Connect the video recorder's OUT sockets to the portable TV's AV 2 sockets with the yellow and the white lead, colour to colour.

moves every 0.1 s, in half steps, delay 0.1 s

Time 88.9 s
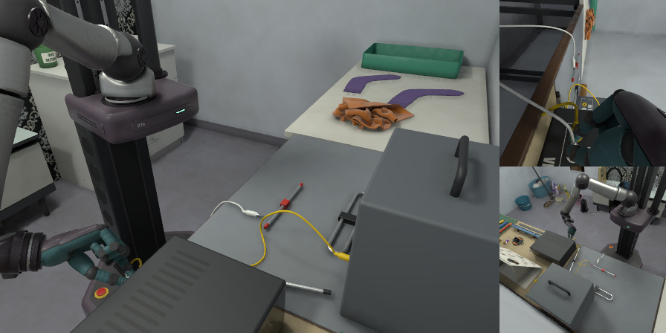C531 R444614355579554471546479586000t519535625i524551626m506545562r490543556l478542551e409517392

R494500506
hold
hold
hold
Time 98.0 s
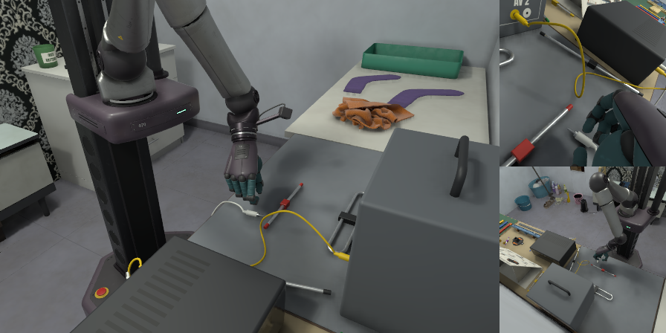C531 R501621416521597494476499403010t517530607i518565608m506544574r490540566l479539560e458498415

R475532480501518498500
R473536479501518498500
R478536483500514500500
R484532491500510500500
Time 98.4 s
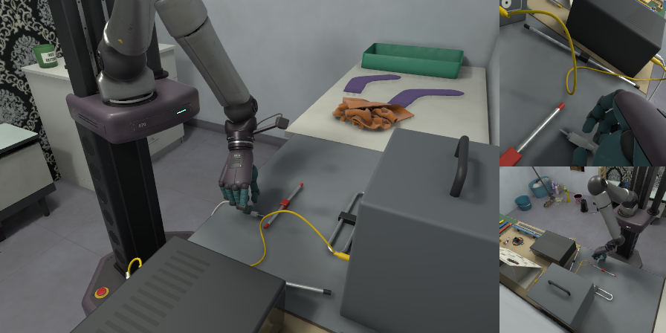C531 R497626413522597492467500406010t517530607i518565608m506544574r490540566l479539560e459502412

R493526496
R496520499
hold
R497506501
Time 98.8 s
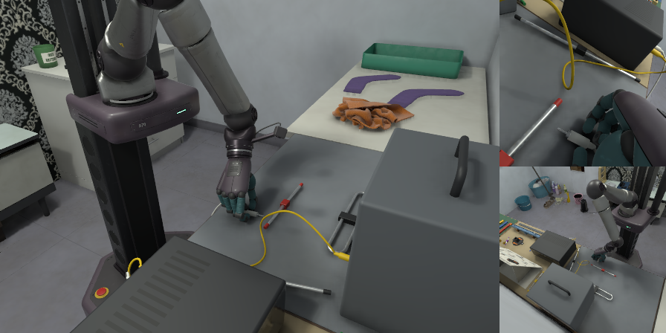C531 R496630412521597492465500406010t517530607i518565608m506544574r490540566l479539560e461505411

R497502501
Rt500505500i500495500
hold
Ri500495500
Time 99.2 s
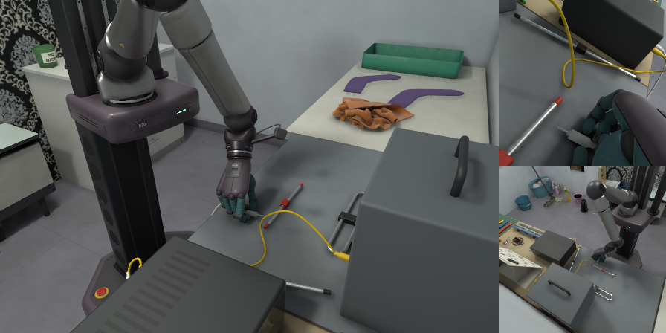C531 R496630412521597492465500406005t517533606i518561608m506544574r490540566l479539560e462505411

Rt500502500i500495500
Ri500495500
Rt500498500i500499500
Rt501502498i501497498m500500499r500500499l500500499
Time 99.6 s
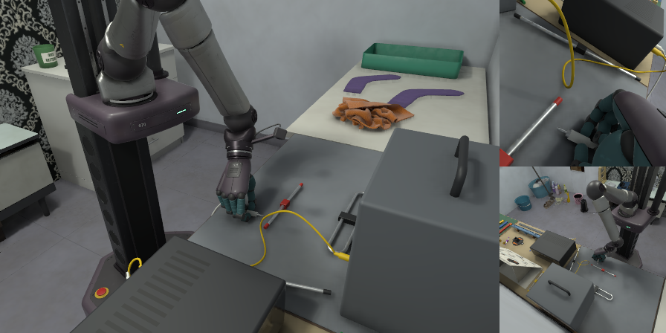C531 R496630412521597492465500406002t517534607i518558608m506544574r490540566l479539560e461505411

Rt501506496i501493495m500500497r500500497l501500497
Rt501510495i502491494
Rt501508496i502492495m500500497r500500497l501501497
Rt501509496i502491496m500500497r500500497l501500497
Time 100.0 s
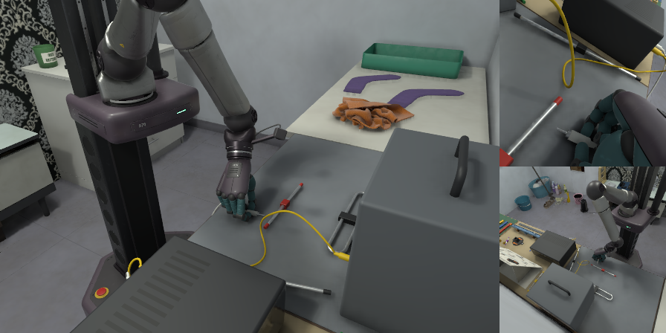C531 R496630412521597492465500406000t518535605i519556607m506544571r490540563l479539557e462506411

Rm500500497r500500497l500500498
Rt500506498i500493497m500500497r500500497l500500498
Rt500503499i499496498m500500497r500500497l500500498
Rm500500497l500501498
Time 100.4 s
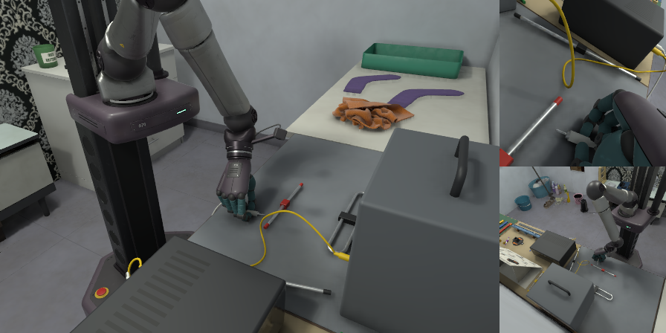C531 R496630412521597492465500406000t517535606i519556608m506544567r490540559l479540554e462506411

R498500499m500500497r500501497l500501498
hold
R498492499
R498480499m500501499r499501499l500501499
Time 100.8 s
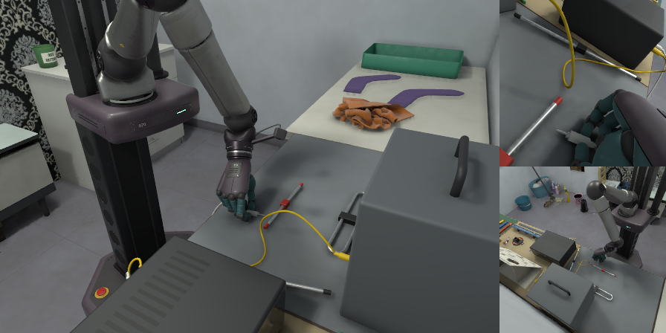C531 R496630412521597492465500406000t517535606i519557608m506544564r490541557l479541552e461505411

R494456494504500499500e459460504
R488434486509502497500
R475426467521506492500r500502499
R463432451531508487500
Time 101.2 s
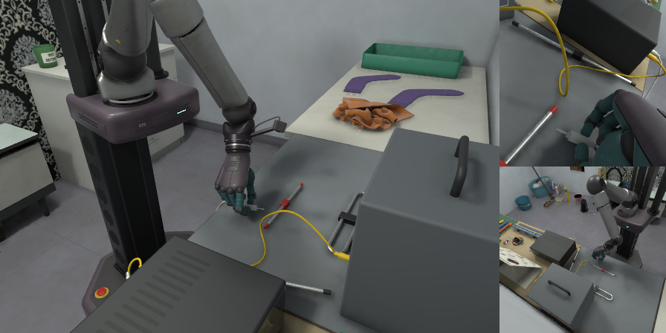C531 R495622411523597496464504407001t517535606i519557608m506545563r490542556l478542551e453497412

R455442436541510483500
R451450428546510481500
R456456427546510481500
R463460425546510479500e359488494
